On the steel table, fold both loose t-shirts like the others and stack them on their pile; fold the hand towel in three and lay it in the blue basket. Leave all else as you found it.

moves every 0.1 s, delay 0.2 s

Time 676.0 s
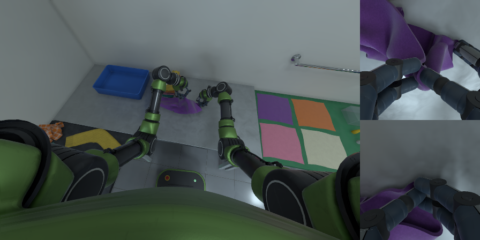C561 R536693386485598514594518471000t500498645i512502647m488503646e554645287 L503661380523597507595476518000t500508643i512492645m488492644e453645296 E505562

R500496499499500499500t500490499i500509499m500510500
R500492499499500498500t500485500i500520500m500519501
R500488499498501497500t500482501i500518500m500517501
R500486498498501496500t500485501i500514500m500513501
R501486498498501495500i500506500
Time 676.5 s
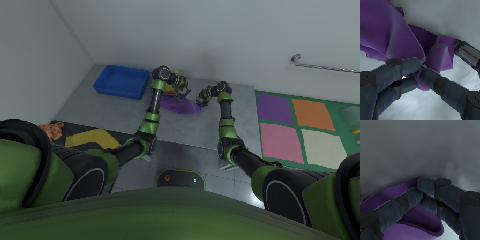C561 R536692385486598513594517471009t500488645i512514646m488514646e553645287 L503661380523597507595476518000t500508643i512492645m488492644e453645296 E505562

R502487497497500494500
R503488497497500494500
R504490497496500494500
R504492496497501494500
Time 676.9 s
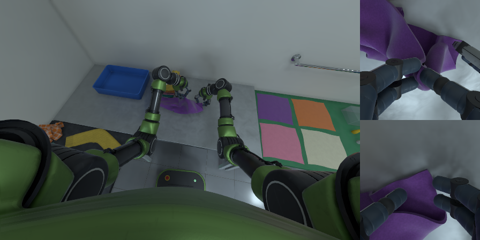C561 R537687385492599510595510470029t500476645i512522646m488523647e553644288 L503661380523597507595476518000t500508643i512492645m488492644e453645296 E505562

hold
R503497497499500497500
R502498498499500498500
hold
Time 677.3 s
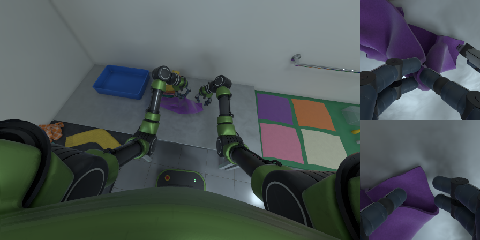C561 R538685384498600507595504469030t500476645i512522646m488523647e552643289 L503661380523597507595476518000t500508643i512492645m488492644e453645296 E505562

R500499499
hold
hold
R498500500500499500500
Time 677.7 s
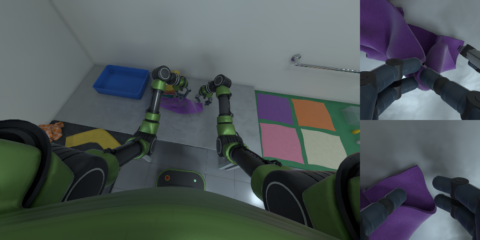C561 R539685384499600506595502469030t500476645i512522646m488523647e552643290 L503661380523597507595476518000t500508643i512492645m488492644e453645296 E505562

R497500500500498500500
R494502502499496500500
R491504503499495499500
R490506504499493499500
R490508504499492499500
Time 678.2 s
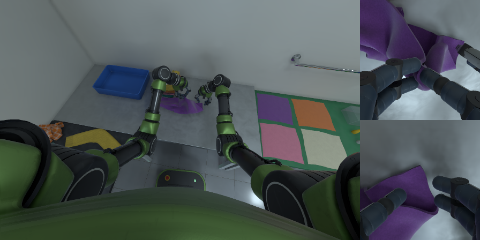C561 R537686385500600505596502473030t500476645i512522646m488523647e551642291 L503661380523597507595476518000t500508643i512492645m488492644e453645296 E505562

R491510503499493499500
R493511502500494499500
R495513500
R497513499500498500500
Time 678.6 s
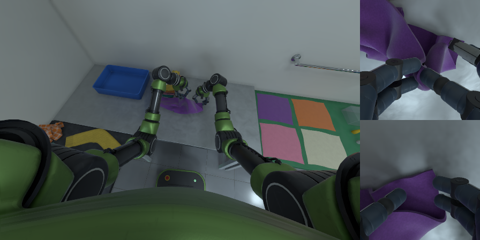C561 R534689386501600503598500481030t500476645i512522646m488523647e550640294 L503661380523597507595476518000t500508643i512492645m488492644e453645296 E505562

R498511499
R499507499
R499504499
hold
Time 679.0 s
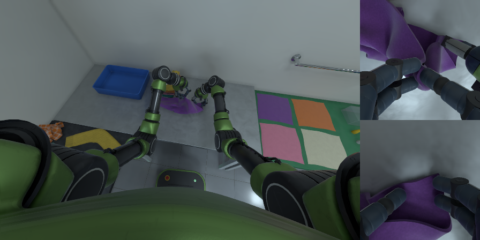C561 R533693386501600503598500482030t500476645i512522646m488523647e550640294 L503661380523597507595476518000t500508643i512492645m488492644e453645296 E505562

Ri500501500
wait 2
Rt500504500i500496500m500496500
hold
Rt500504500i500496500m500496500
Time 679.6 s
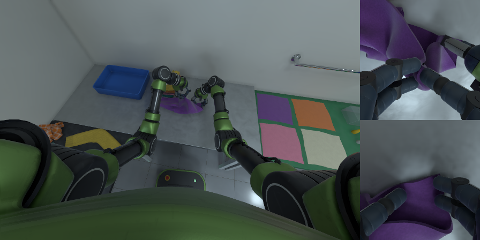C561 R533693386501600503598500483029t500477645i512523646m488523646e550640295 L503661380523597507595476518000t500508643i512492645m488492644e453645296 E505562

Rt500504500i500496500m500496500
Rt500504500i500496500
Rt500504501i500496501m500497501
Rt500504501i500496501m500497501
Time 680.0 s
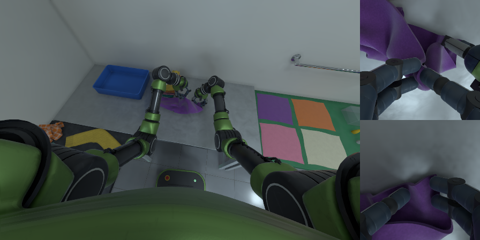C561 R533693386501600503598500483019t500482645i512518646m488518646e550640295 L503661380523597507595476518000t500508643i512492645m488492644e453645296 E505562

Rt500504500i500495500m500497501
Rt500505500i500494500m500496501
Rt500505500i500494500m500495500
Rt500505500i500495500m500495500
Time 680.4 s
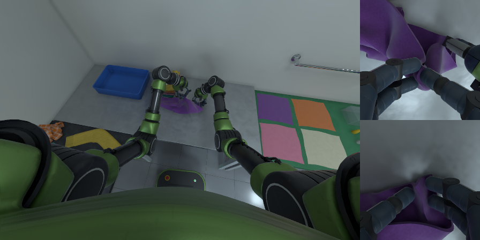C561 R533693387500600504598500483010t500487645i512513647m488514646e550640295 L503661380523597507595476518000t500508643i512492645m488492644e453645296 E505562

Rt500505500i500494500m500495500
Rt500505499i500494499m500496500
Rt500501499i500493499m500495500
Ri500497499m500494500
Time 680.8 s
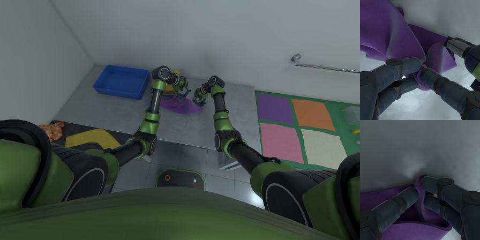C561 R533693387500600504598500483002t500490646i512509648m488510647e550640295 L503661380523597507595476518000t500508643i512492645m488492644e453645296 E505562

hold
Rm500494500
Rt500505498i500494498m500497498
Rt500512495i500490496m500493496
Rt500517492i500486494m500488494
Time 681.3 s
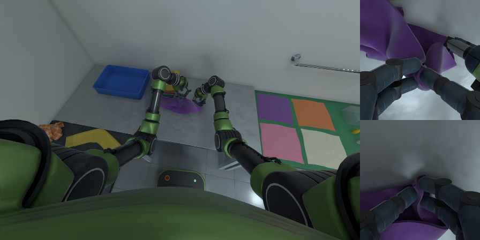C561 R533693387500600503598500483000t500489646i512506647m488506647e550640295 L503661380523597507595476518000t500508643i512492645m488492644e453645296 E505562

Rt500518492i500486493m500487494
R499502499t500517492
hold
R499502499
hold
R498502499
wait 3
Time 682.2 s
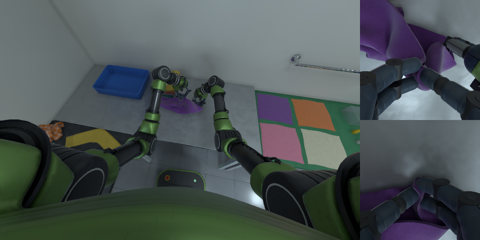C561 R532693387500600503598500483000t500490645i512505647m488506646e550640295 L503661380523597507595476518000t500508643i512492645m488492644e453645296 E505562

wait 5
R500501498 L499499499
R501499498 L499499498501499500500
R503496497501501500500 L498499497
R506492496502502500500 L497498496501499500500
R508487495503503501500 L496497495501498500500
